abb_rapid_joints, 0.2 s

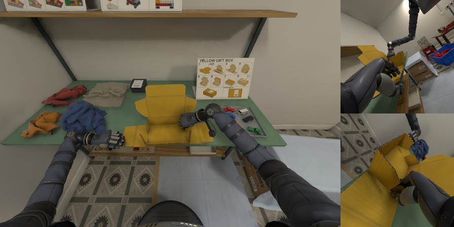R joints 37 29 -40 93 70 -69 -69, 554 -84 20, 37 7 -93, -13 99 2, 0, tips 16 40 123, 22 53 126, 4 50 125, -12 48 121, -27 48 109. L joints 10 35 4 76 112 -97 -92, 434 275 10, 4 -67 -74, -4 74 -67, 30, tips 15 -25 124, 21 -69 125, 4 -69 125, -13 -70 121, -28 -72 110. Torso joints 661. Base. Head 0 46. Camera 128 1 576, 70 0 -71, 0 -100 0
T_ROB_R: MoveAbsJ [37.3,28.8,-39.8,93.0,69.5,-68.8,-68.5], vmax, fine, tool0;
T_ROB_R: g_MoveTo 0.0;
T_ROB_R: Set_thumb [16.0,40.3,123.3];
T_ROB_R: Set_index [21.8,52.7,125.7];
T_ROB_R: Set_middle [3.6,50.1,124.7];
T_ROB_R: Set_ring [-12.0,48.1,120.5];
T_ROB_R: Set_little [-26.7,48.1,109.2];
T_ROB_L: MoveAbsJ [9.7,34.6,3.6,76.0,112.4,-97.3,-91.5], vmax, fine, tool0;
T_ROB_L: g_MoveTo 29.6;
T_ROB_L: Set_thumb [14.8,-24.6,124.2];
T_ROB_L: Set_index [21.1,-69.0,125.3];
T_ROB_L: Set_middle [4.1,-69.3,125.2];
T_ROB_L: Set_ring [-12.8,-69.6,121.5];
T_ROB_L: Set_little [-27.6,-71.5,109.6];
Set_torso [661.1];
Set_base [0.0,0.0,0.0];
Set_head [0.1,45.8];

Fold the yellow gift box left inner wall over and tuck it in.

T_ROB_R: MoveAbsJ [37.1,28.2,-40.5,90.8,69.3,-68.6,-69.7], vmax, fine, tool0;
T_ROB_R: Set_thumb [19.9,71.9,106.2];
T_ROB_R: Set_index [18.9,32.2,115.4];
T_ROB_R: Set_middle [4.8,42.0,120.1];
T_ROB_R: Set_ring [-12.1,46.5,119.3];
T_ROB_R: Set_little [-27.2,47.7,108.6];
T_ROB_L: MoveAbsJ [10.0,33.1,2.4,78.5,110.9,-95.0,-89.2], vmax, fine, tool0;
T_ROB_L: Set_thumb [14.9,-24.5,124.2];
T_ROB_L: Set_index [21.1,-69.1,125.3];
T_ROB_L: Set_middle [4.1,-69.4,125.1];
T_ROB_L: Set_little [-27.5,-71.7,109.6];
Set_torso [660.3];
